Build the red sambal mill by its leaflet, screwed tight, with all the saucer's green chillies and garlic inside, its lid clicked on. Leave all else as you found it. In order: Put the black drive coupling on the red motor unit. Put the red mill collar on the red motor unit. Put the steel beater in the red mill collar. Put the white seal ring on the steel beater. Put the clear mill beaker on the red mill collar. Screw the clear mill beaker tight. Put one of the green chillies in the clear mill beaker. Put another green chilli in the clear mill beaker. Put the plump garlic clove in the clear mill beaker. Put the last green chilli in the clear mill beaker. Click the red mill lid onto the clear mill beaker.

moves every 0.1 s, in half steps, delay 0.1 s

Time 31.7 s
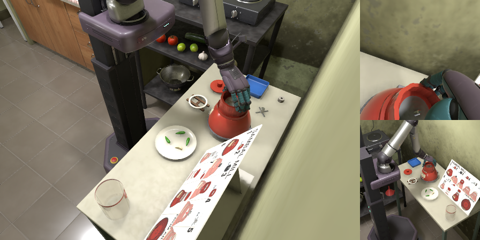C550 R553662414504600502559500420096t515489623i521603625m503600626r487597622l472596607e509526432

R498514499498542500500
R498516499498548500500
R498514499500550500500
R498512499500552500500
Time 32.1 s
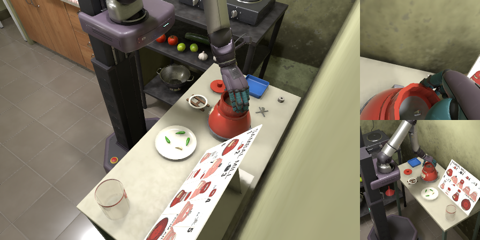C550 R553663414505600501544499410096t514489623i521603625m503600626r487597622l472596607e512527436

R497512497500552500500
R498512499500554502500
R497510497500554502500t501543503i498481503
R497512497500554502500
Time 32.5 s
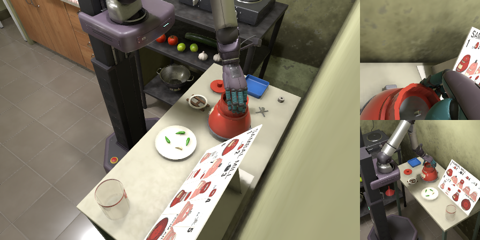C550 R553663413505600500518499402096t514489623i521603625m503600626r487596622l472596607e516528440

R497512497500552500500
R496512499500552500500
R496512499502552500500
R496510499502552501500
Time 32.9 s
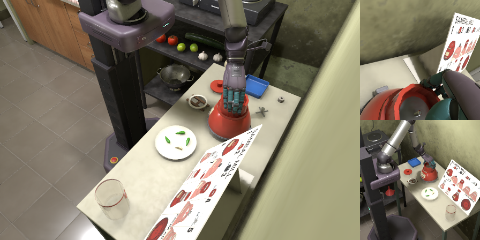C550 R553663413505600498490499400096t513488623i521603625m504599626r487596622l472596607e518530441

R496512499502552501500t503543503m502484500
R496512499502552501500
R496512499502554500500
R496512499502554500500
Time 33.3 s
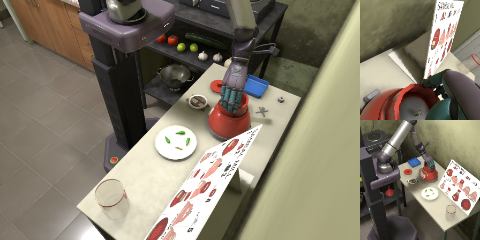C550 R553663412504600497464499407096t513489623i521603625m504600626r487596622l472596607e519533439

R496510499502554500500
R496512499502552500500t504543503i497482503
R496512499502552500500
R496512499504552499500
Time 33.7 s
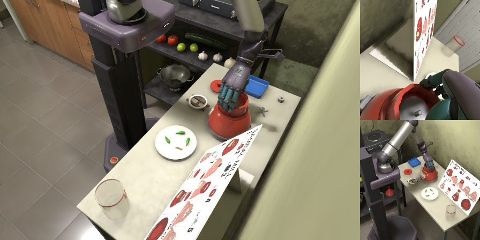C550 R553663412503600496442499419096t513489623i521603625m504600626r487596622l472596607e521537437

R496510499504554499500
R496510499504552499500
R496510499502540500500
Rt506543503
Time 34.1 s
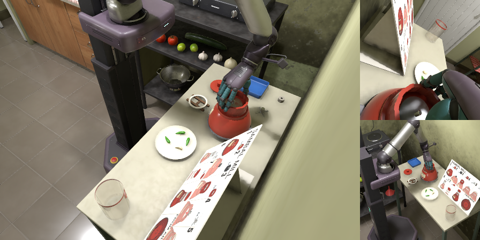C550 R552663412502600495420499440096t513489623i521603625m504600626r487596622l472596607e522540434

R496510501
Rt511543503
hold
Rt513543503m500483499
Rt511534504i497486503m500486500r500496501
R494506501501496498500t504513503i498495501m500495500r500498500
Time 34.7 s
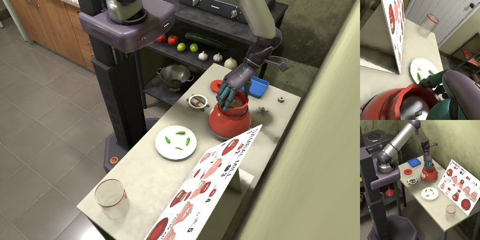C550 R553663412501600495416498447096t510490623i522603625m505600626r488597622l472596607e522541433

R496502501501486498500t499499500i500501500m500501500r500501500l500501500
R496500501501484498500t499497498i500503499m500503500r500503500l500503499
R496498501t498496497i500506497m500505499r500504500l500504498
R496496501t500494495i500513494m500512495r500516496l500514491
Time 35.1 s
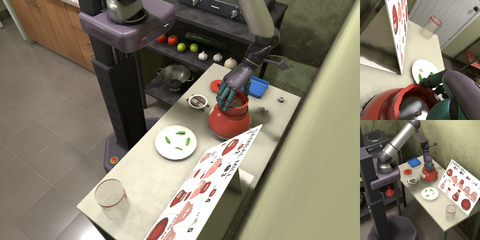C550 R552663412502600495419499442096t511485622i522604625m505602626r488598622l472596606e522540433

R496492499t503493495i499510494r500514496
R498480499t505494496i499510494m500507497
R498466499t503499501i499504497l500504498
R498456499t502502503i500502498m499500500r500501499
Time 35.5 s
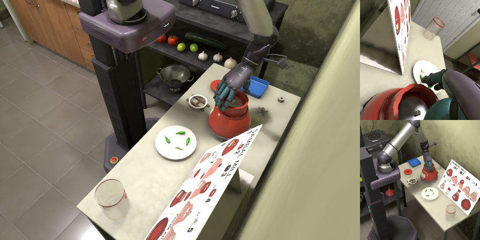C550 R552663412502600496420499440096t513478616i521611622m505613622r488613618l472610598e521539434

R496452499i500502498
R496464499t500502500i500503498
R496478501t500501500
hold
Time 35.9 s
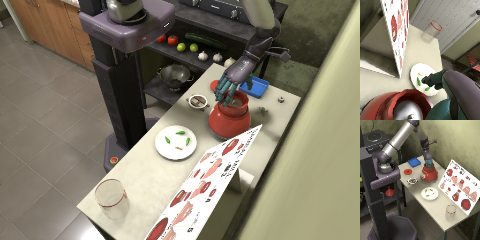C550 R552656412503600496420500440096t515480619i521610622m504613622r488614618l472611598e518535434

hold
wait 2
Ri501503498r500499500
Rt500502502i502500500m501498501r499483503l500494504
Rt500505503i503498501m502496502r500450494l502467510
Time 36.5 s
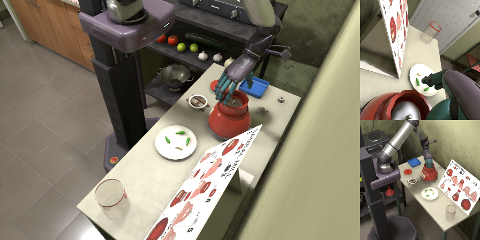C550 R552655412502600496420500440096t515481619i521610622m504613622r488614618l472611598e518534434

Rt500507503i502497501m502494503r502431466l506436493
Rm502495503r503446449l507436463
Ri501500500r502475459l503463455
Rr501496482l502490470
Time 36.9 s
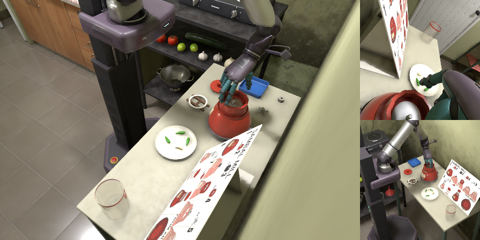C550 R552655412502600496420500440096t515487623i523603625m506608624r489544589l477548593e518534434

Rl500500489
Rr500501495l501500495
Rr500501496l500501497
hold
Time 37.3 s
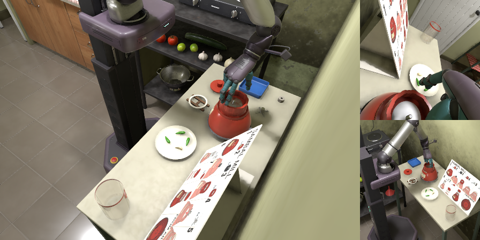C550 R552655412502600496420499440096t515488623i524604625m506606625r490540570l478538561e518534434

Rt500504502i500498501m500498500r500500499
R513488509499492496500t500518502i500488501m500488500
R536472522495482489500
R570464540491464482500i500490499m500488500
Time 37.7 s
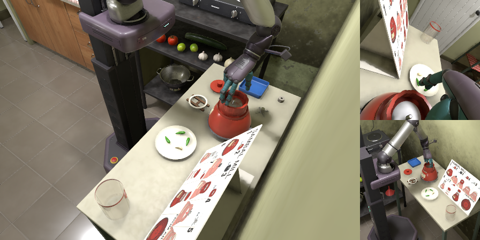C550 R552655412503600496420500440094t515493624i524600626m506603625r490540567l478539560e518534434

R599468558485448475500t500509499i500492499m500488500
R618488568484434477500t500511500i500490500m500488500e527498566
R625514574485428481500t500513500i500487500m500488500e543520566
R620548567487424491500t500512500i500488500m500488500e557546556
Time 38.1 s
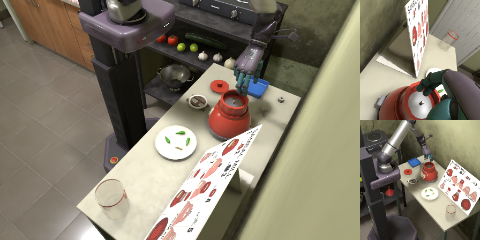C550 R564650418513599492433503426065t515508625i524588625m506589625r490540567l478539560e518531441

R608580560490422500500t500508500i500488500m500488500e566570543
R588608546495422512500t501504499i500497500m500496499r500500499l501500499e569590528
R566630535498424523500t500499500i500499500m500498500l501500500
R545638524501432531500t500506499i500496499m500496499
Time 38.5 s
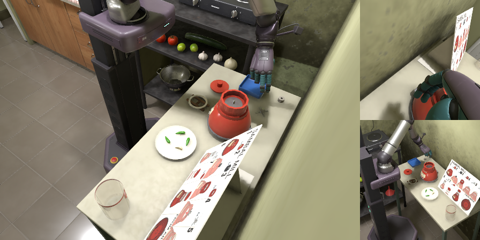C550 R584660429519598494473499404036t515522625i524573626m506573625r490540566l478539560e528539449

R528638514504440534500t500499500i500499500m500499500
R514608505505456528500t500506499i500496499m500497499
R504566499504474517500t500499500i500500501m500500501
R500530498t500506499i500498500m500497500
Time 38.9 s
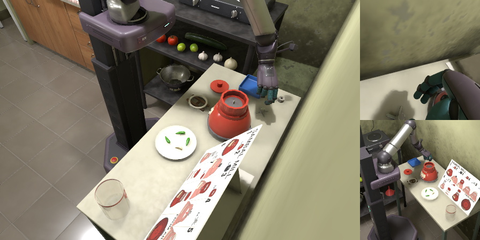C550 R590681432504600499506499400033t515524624i524571625m506572625r490540566l479539560e536556448

Rt500498501i500501501m500500501
hold
Ri500501500m500501500
Rt500502500i500496500m500497500
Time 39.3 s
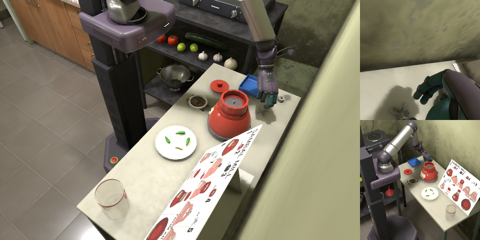C550 R590685432500600500511500401032t515524625i524571626m506571626r490540566l479539560e537559447

R496514499t500505499i500496499m500497499
R496534499t500502500i500498500m500499500
R496552501t500506499i500497499m500498499
R498560500t500499500i500499500m500499500
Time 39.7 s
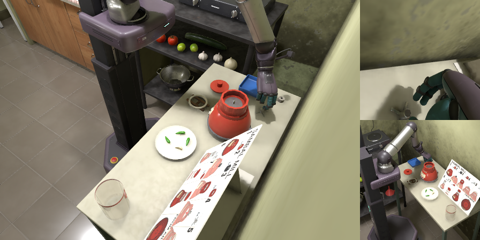C550 R590687432500600500511500401026t515527624i524568625m506569625r490540566l479539560e537560447

R498548500t500504499i500497499m500498499
Rt500498501i500500501m500499501
R496512499
hold
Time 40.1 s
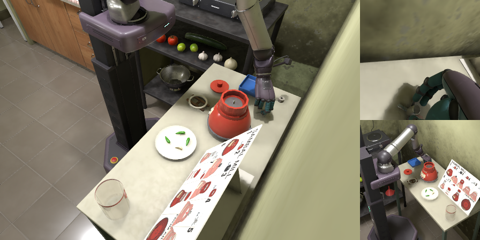C550 R590695432500600500511500401023t515529624i524566625m506567625r490540566l479539560e539567448

Rt500499500
hold
R498498500498500500500t500504500i500496500m500497500
R498500500t500506500i500493500m500494500
Ri500493500
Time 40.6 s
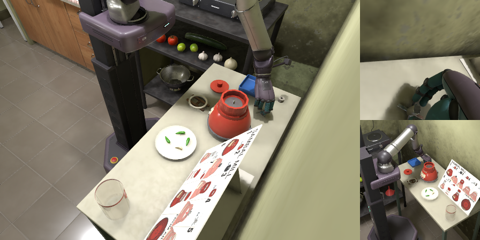C550 R590695432500600500511500401021t515529625i524565626m506565626r490540566l479539560e539568448

Rt500506500i500493500m500494500
Rt500505500i500493500m500494500
Rt500500499i500497499m500494499
Rt500500499m500494499
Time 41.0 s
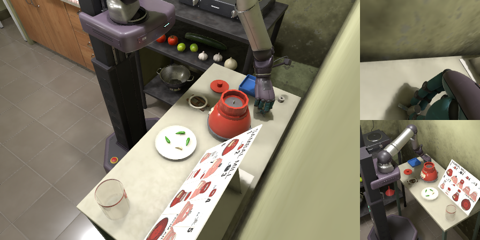C550 R590695432500600500511500401011t515533625i524559627m506559626r490540566l479539560e539568448

Rt500507498i499494498m500498499
Rt501516496i498492498m500497498r500500498l500500498
Rt502518495i498491498m499497498r500500497
Rm499495497l501500497
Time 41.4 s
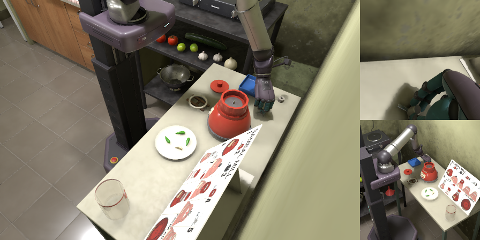C550 R590695432500600500511500401008t514534625i524557626m507556625r490540565l479539559e539568448

Rt502514496i498491497r500500497
R496476499r500500497l501500498
R495444497l500500498
R488404493r500500497l500500498e474416494
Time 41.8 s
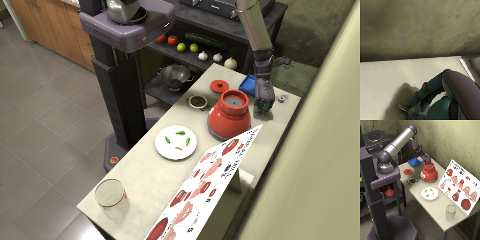C550 R590694432500600500511500401007t514534625i524556626m506556625r490540562l479539556e539568448

R477374489
R462360481i498491497m500495498r500501497l500501498
R447358476
R432364467t503516495i498490496r500501498l500501498
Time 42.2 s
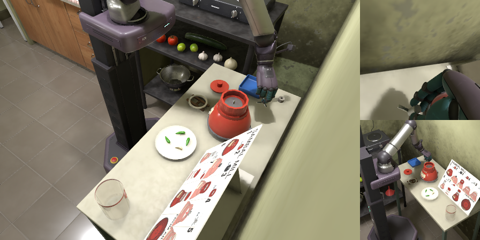C550 R587676430500600500511500401007t514534625i524556626m506556625r490540559l479540553e534553447

R421372462t503517494i498489496m500493497r500501498l500501498
R408382455t503519493m500492496
R397394451i497489496r499501499l500501499
R385414444r499501499
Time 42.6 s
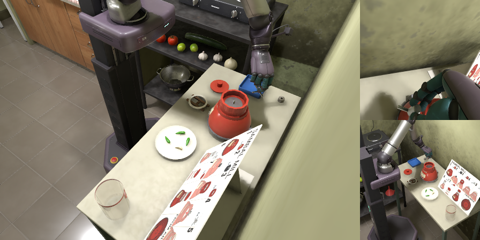C550 R577658425500600500511499401006t514535624i525556626m506557625r490541557l478541551e522533444

R376438440t503518494r499502499
R383482444t503513496i497491496m499494497
R405532456t503514496
R436550473t503516495i497490496m499493497
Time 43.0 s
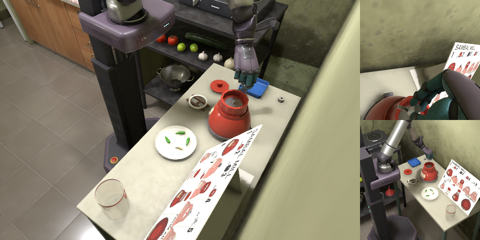C550 R557648416500600499511499401007t515535624i525556626m506556625r489543556l478542551e507520442

R463540484t503517494i497489496e517516496
R482518494500498500500
hold
hold
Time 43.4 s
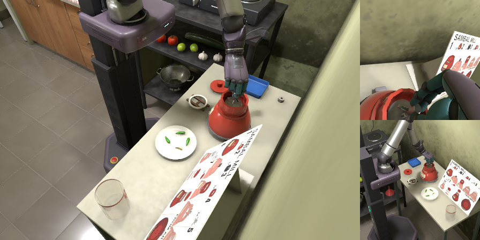C550 R552654413500600500512500401006t515535624i525556626m506556625r489543556l478542551e509522440

R498500499500500500500
hold
R498502500
R496504501501500498500
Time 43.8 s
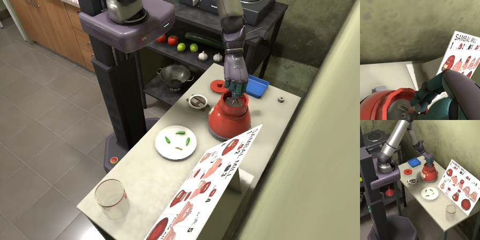C550 R552654413500600500512500401006t515535624i525556626m506556625r489543556l478542551e509522441

R496506501501500496500
R496508501
R496508501501500496500
R498510500503500495500
